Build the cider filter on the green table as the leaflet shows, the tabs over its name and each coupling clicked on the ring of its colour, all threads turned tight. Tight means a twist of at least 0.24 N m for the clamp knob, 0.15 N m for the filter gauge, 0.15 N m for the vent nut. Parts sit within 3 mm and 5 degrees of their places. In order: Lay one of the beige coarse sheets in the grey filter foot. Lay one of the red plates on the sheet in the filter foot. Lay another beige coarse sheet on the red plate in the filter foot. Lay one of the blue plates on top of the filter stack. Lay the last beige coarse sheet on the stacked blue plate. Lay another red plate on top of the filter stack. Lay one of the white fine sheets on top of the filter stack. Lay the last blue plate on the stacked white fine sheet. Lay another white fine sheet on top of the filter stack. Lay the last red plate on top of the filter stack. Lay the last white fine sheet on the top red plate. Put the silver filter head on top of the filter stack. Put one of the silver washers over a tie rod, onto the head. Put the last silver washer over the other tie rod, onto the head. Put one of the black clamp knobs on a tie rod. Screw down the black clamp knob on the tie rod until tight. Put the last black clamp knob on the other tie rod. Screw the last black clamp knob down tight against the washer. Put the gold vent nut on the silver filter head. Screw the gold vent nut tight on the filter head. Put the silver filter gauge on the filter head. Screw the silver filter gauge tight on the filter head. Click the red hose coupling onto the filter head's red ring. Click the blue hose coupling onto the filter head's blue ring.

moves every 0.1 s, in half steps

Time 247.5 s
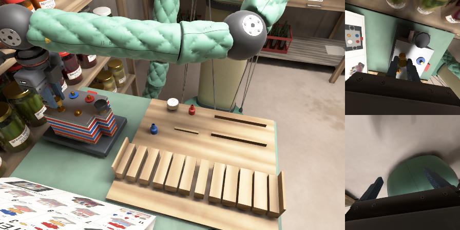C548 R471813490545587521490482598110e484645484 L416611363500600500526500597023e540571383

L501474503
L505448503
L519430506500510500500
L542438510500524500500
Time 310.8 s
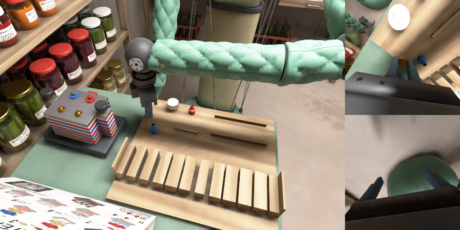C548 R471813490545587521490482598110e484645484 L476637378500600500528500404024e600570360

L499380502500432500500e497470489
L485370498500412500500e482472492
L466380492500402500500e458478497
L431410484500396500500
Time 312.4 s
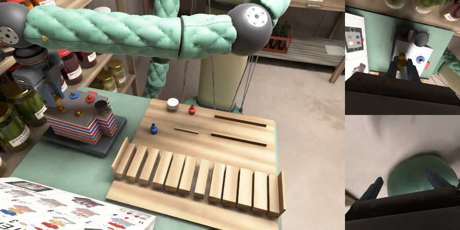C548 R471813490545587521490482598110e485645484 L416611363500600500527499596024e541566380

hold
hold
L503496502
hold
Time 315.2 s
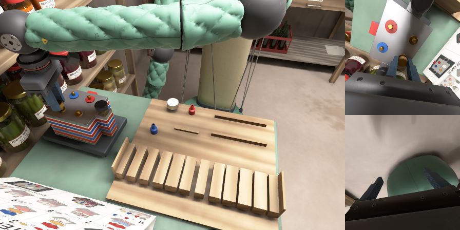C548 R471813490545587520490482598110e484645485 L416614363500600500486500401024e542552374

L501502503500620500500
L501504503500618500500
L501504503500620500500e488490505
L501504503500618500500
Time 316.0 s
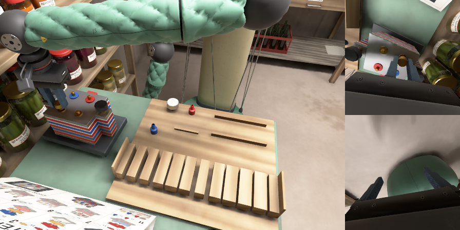C548 R471813490545587520490482598110e484645484 L416614363500600500402500522024e542545372

L502504501500610500500
L502504501500598500500e487494506
L502504501500562500500
hold
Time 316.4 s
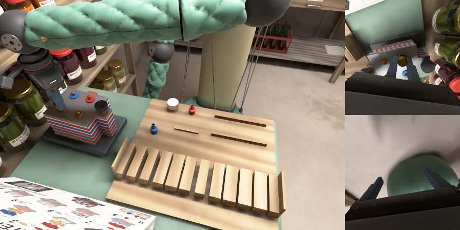C548 R471813490545587520490482598110e484645484 L416614363500600500429500570024e542543372

hold
hold
L503496502
hold
hold
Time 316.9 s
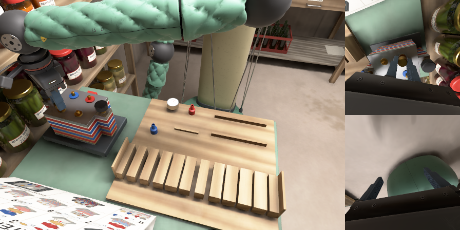C548 R471813490545587521490482598110e484645484 L416614363500600500429500570024e542543372

hold
L505494503
hold
hold
hold
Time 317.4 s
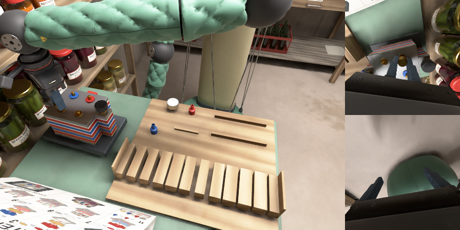C548 R471813490545587521490482598110e484645484 L416614363500600500429500570024e542543371

L503496502500494500510
L503500502500464500500
L502502501500428500500
L502504501500400500500e483516513
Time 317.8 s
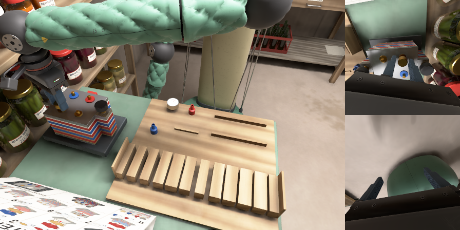C548 R471813490545587520490482598110e485645484 L416615363500600500414500551034e542545372

L501500503500386500500
L501496503500384500500
L502496501500384500500e488518514
L502496501500382500500
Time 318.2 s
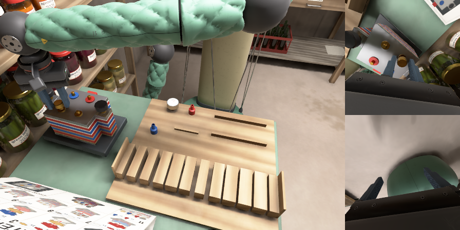C548 R471813490545587520490482598110e485645484 L416615363500600500404500473034e542547373

L502496501500382500500e488516514
L503498502500382500500
L503496499500382500500e489516512
L502498501500382500500
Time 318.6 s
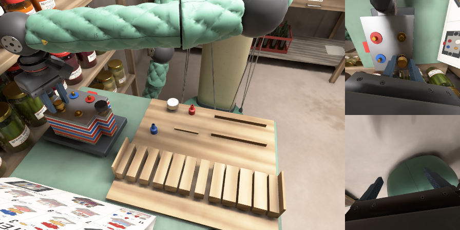C548 R471813490545587521490482598110e485645484 L416615362500600500455500411034e542550373

L502496501500382500500
L503498502500386500500e488518514
L503496502500386500500
L504494500500382500500
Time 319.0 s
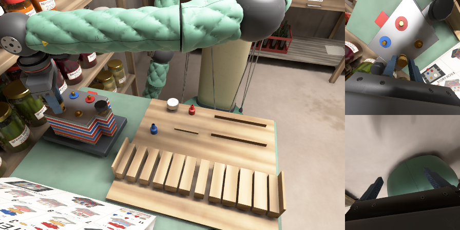C548 R471813490545587521490482598110e485645484 L416615362500600500536500407034e542553374

L503498502500384500500e488518514
L503498502500382500500
L502496501498382499500
L503496502500384500500
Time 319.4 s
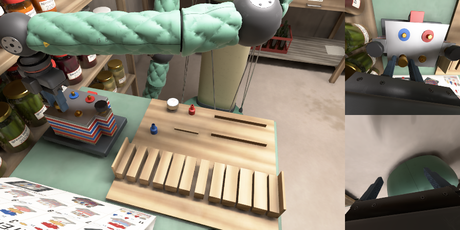C548 R471813490545587520490482598110e485645484 L416615362500600500593500463034e542557376

L503496502500382500500e491520516
L504498500499382502500
L504496500498384499500
L505498503500384500500e486522517
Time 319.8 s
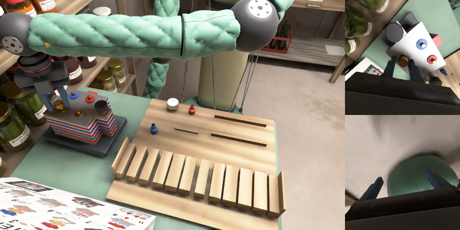C548 R471813490545587521490482598110e484645484 L416615362500600500590500543034e542562377

L502496504500384500500
L503496502499392502500
L502498504500404500500e486520520
L504496500500438500500
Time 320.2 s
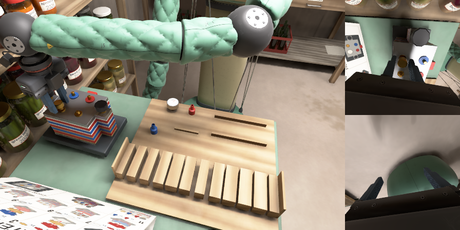C548 R471813490545587521490482598110e484645484 L416615362500600500536500593034e542567380

L502494501498482499480
L503498502500534500500
L503496502500576500500
L504496500500602500500e492474493
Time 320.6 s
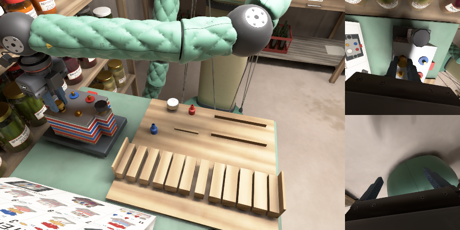C548 R471813490545587521490482598110e484645484 L416615363500600500549500587023e542566380

L503496499500614500500
L503496499500616500500
L503496499499618502500e491474495
L501496498500616500500
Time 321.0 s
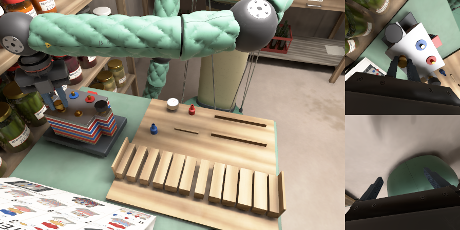C548 R471813490545587520490482598110e485645484 L416615363500600500597500524023e542561377

L501496498500616500500
L501496498499618502500e488476498
L501496498499616502500
L501496498499620502500
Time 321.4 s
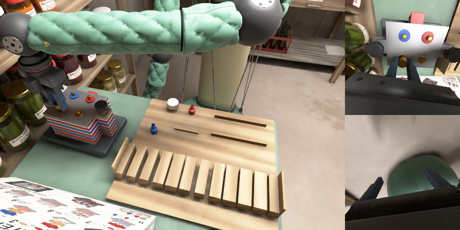C548 R471813490545587520490482598110e484645484 L416615363500600500584500446023e542556375

L500496500499618502500e486480501
L500496500499618502500
L500496500499618502500
L500496500500618500500e486484504
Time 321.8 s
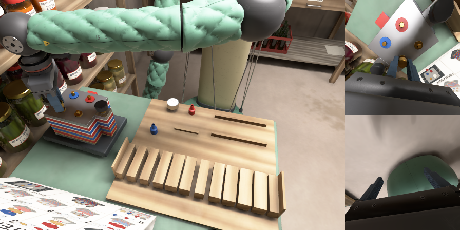C548 R471813490545587521490482598110e484645484 L416615363500600500517500401023e542552374

L499496502500616500500
L499496502500618500500
L499496502500620500500e487486506
L501496503502620501500
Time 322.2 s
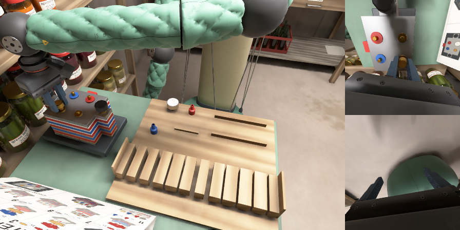C548 R471813489545587520490482598110e484645484 L416615362501600500440500420023e542549373

L501496503502620501500e488486505
L501496503500618500500
L502496504500618500500
L502496504500618500500e485492505
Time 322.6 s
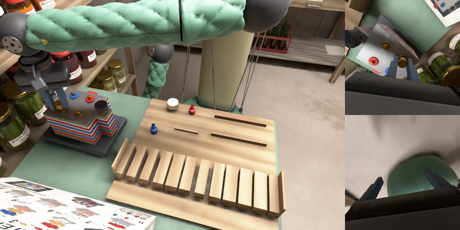C548 R471813490545587521490482598110e484645485 L416616362500600500400500491023e542546372

L502496504500616500500
L502496504500608500500
L502496504500594500500e486496508
L502496504500560500500
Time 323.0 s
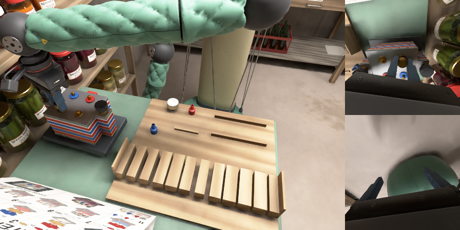C548 R471813489545587520490482598110e484645484 L416616362500600500422500563023e542544372

hold
hold
hold
L502496504500462500510
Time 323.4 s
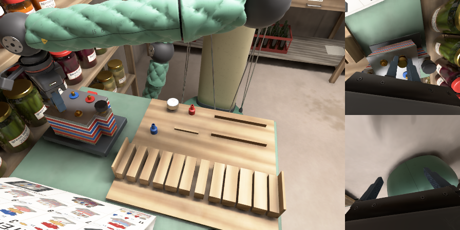C548 R471813490545587521490482598110e484645484 L416616362500600500429500571023e542543372

L502496504500422500500
L502496504500396500500e489516512
L502496504500386500500
L503496499500382500500e489514512
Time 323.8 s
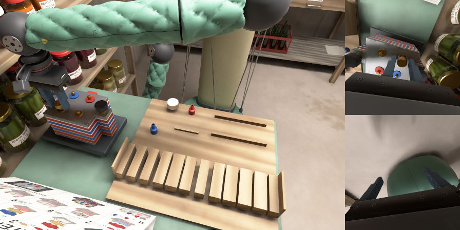C548 R471813490545587520490482598110e484645484 L416615363500600499401500515033e542545372

L503498499500380500500
L503498499500384500500e489512512
L502498504500382500500
L502494501500384500500
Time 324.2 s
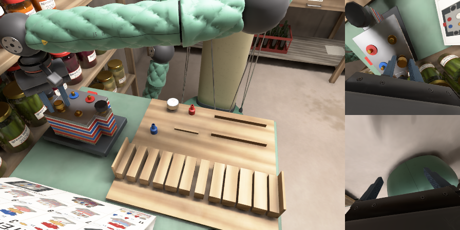C548 R471813490545587521490482598110e485645484 L416616362500600500423500436033e542548373

L502496501500384500500
L503496499499384502500e489518512
L503498502500384500500
L504496500500382500500e489514512
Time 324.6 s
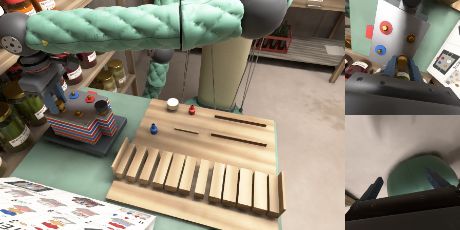C548 R471813490545587521490482598110e484645484 L416615362500600500495500400033e542551374

L503498502500382500500
L502494501499384502500
L503496502500384500500e489520515
L503496502500382500500
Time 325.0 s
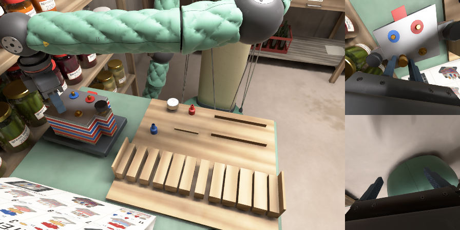C548 R471813490545587521490482598110e484645484 L416616362500600500570500429033e542555375

L504496500500384500500
L503498502500382500500e489520515
L503498502500382500500
L503496502500386500500
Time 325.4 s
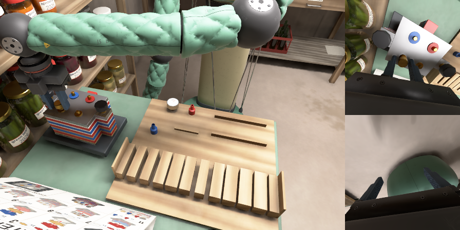C548 R471813489545587520490482598110e485645483 L416616362500600500600500503033e542559376

L503496502500382500500e487522518
L503496502498384499500
L503496502498384499500
L502498504499392502500e490524517
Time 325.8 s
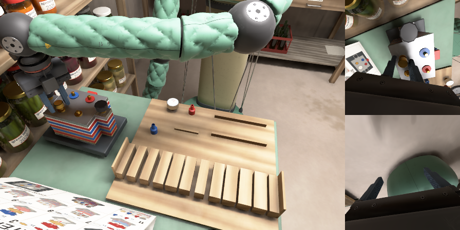C548 R471813490545587521490482598110e484645484 L416615362501600500566499575033e542564379

L503498502499404502500
L504496500500440500500
L503496502500482500481
L503496502500534500500
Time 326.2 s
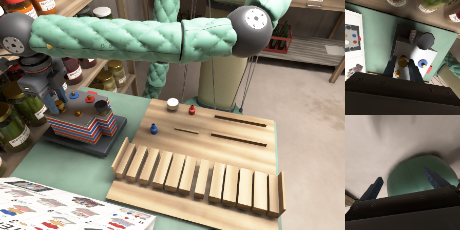C548 R471813490545587521490482598110e485645484 L416616362500600500527500596033e542567380

L503496502500576500500e490478497
L503496499500602500500
L503496499499610502500
L503496499499616502500e490472494
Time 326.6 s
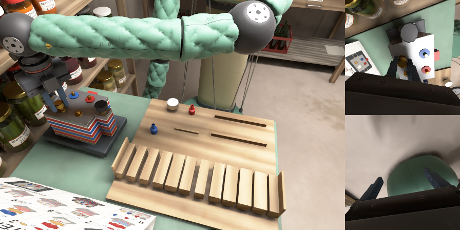C548 R471813490545587520490482598110e485645484 L416616363500600500578500563024e542563378

L501496498500620500500
L501496498500618500500
L501496498499618502500e488476498
L501496498499618502500
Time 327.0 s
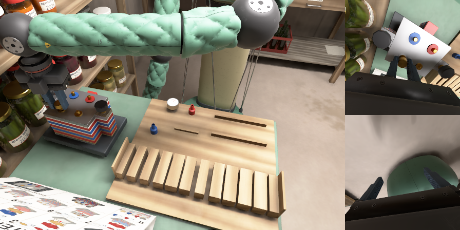C548 R471813490545587521490482598110e484645484 L416616363500600500599500485024e542558376

L501496498500618500500
L500496500500616500500e487480502
L500496500499616502500
L500496500499618502500
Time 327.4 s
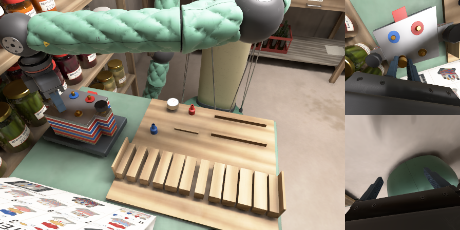C548 R471813490545587520490482598110e485645483 L416616363500600500556500417024e542554374

L500496500500620500500e488482505
L500496500500618500500
L499496502500616500500
L499496502500618500500e488486505
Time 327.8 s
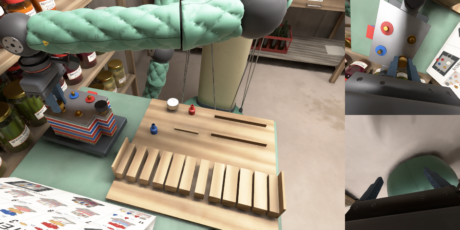C548 R471813490545587521490482598110e484645484 L416616362500600500477500403024e542551374

L501496503502620501500
L501496503500618500500
L501496503500616500500e487488506
L501496503500618500500
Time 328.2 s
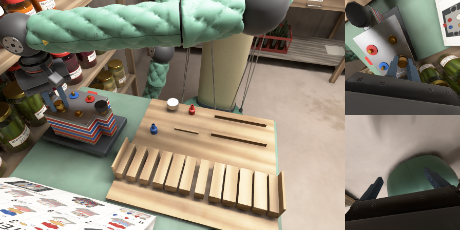C548 R471813489545587521490482598110e484645484 L416616362500600500412500452024e542547373

L501496503500616500500
L502496504500618500500e485492505
L503496502500616500500
L503496502500610500500
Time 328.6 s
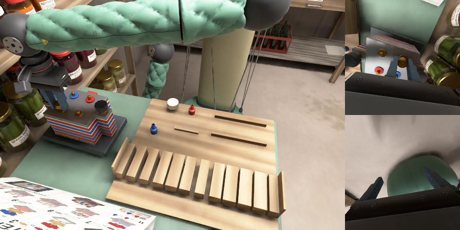C548 R471813490545587521490482598110e484645484 L416616362500600500405500532024e542545372

L503496502500596500500e484496507
L503496502500562500500
hold
hold
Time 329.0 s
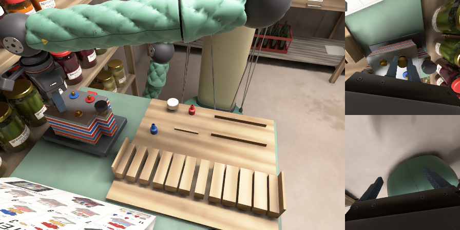C548 R471813490545587520490482598110e484645484 L416616362500600500429500571024e542543372

hold
L503496502500462500510
L503496502500422500500
L502496504500398500500e484512512
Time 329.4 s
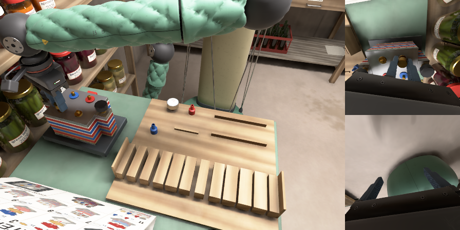C548 R471813490545587521490482598110e485645484 L416616363500600500413500550033e542545372

L502496504500390500500
L502496501500386500500
L503498499500380500500e488520514
L502498501500384500500
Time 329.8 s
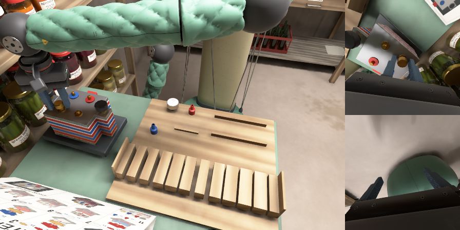C548 R471813490545587520490482598110e485645484 L416616363500600500404500473034e542547372

L502498501500382500500e486514513
L502496501500384500500
L503494499500384500500
L503496502500382500500e488518514
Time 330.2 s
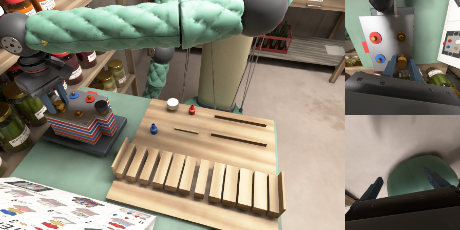C548 R471813489545587520490482598110e485645483 L416616362500600500455500411034e542550373

L503498502500384500500
L502496501500384500500
L503498502500384500500e488518514
L502496501499384502500
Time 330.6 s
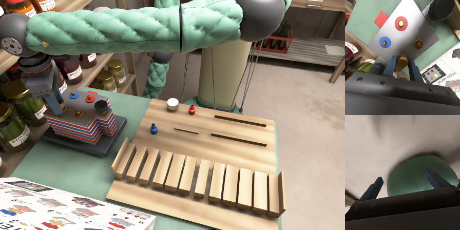C548 R471813490545587521490482598110e485645484 L416616362500600500535500406034e542553374

L504496500499382502500
L503498502500384500500e489520515
L504496500500382500500
L503494502500384500500
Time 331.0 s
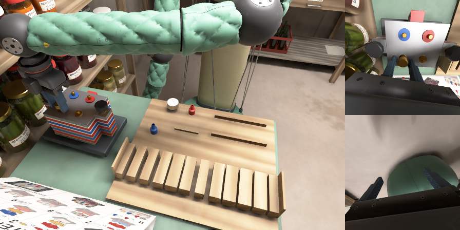C548 R471813490545587520490482598110e485645483 L416616362500600500593500462034e542556375

L503496502500382500500e488522516
L502498504500386500500
L503496502500384500500e488518516
L505498503500382500500
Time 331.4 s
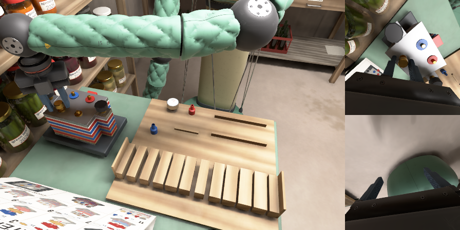C548 R471813489545587520490482598110e485645484 L416616362500600500591500542034e542561377

L503496502500384500500
L502498504500390500500e487522518
L503496502498404499500
L504496500498438499500
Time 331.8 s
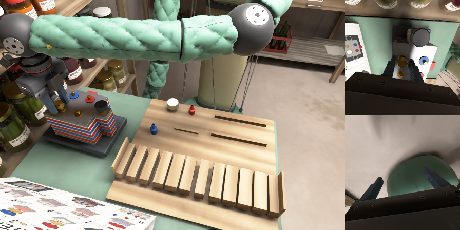C548 R471813490545587520490482598110e485645484 L416616362500600500536500593034e542566379

L503496502499480502480
L502496501499520502500
L503496499500550500500
L503496499500580500500e488476498
